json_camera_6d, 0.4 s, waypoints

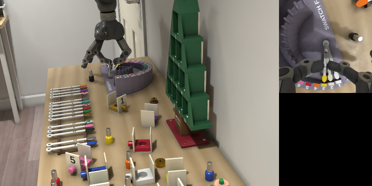R -106 -117 1391, 6 91 41, -97 -5 24, 5, tips 0 -15 158, 30 109 169, 0 14 161, -30 109 169. Camera 513, -6 -91 -41
{"arm": {"position": [-0.106, -0.117, 1.391], "rotation": [-0.237, 0.415, -0.878, -0.970, -0.045, 0.241], "gripper": 0.005, "thumb": [0.000, -0.015, 0.158], "index": [0.030, 0.109, 0.169], "middle": [0.000, 0.014, 0.161], "ring": [-0.030, 0.109, 0.169]}}

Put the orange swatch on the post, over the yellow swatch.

{"arm": {"position": [-0.134, -0.152, 1.355], "rotation": [-0.399, 0.398, -0.826, -0.915, -0.113, 0.387], "gripper": 0.006, "thumb": [0.000, -0.015, 0.157], "index": [0.030, 0.124, 0.158], "middle": [0.000, 0.013, 0.161], "ring": [-0.030, 0.123, 0.158]}}
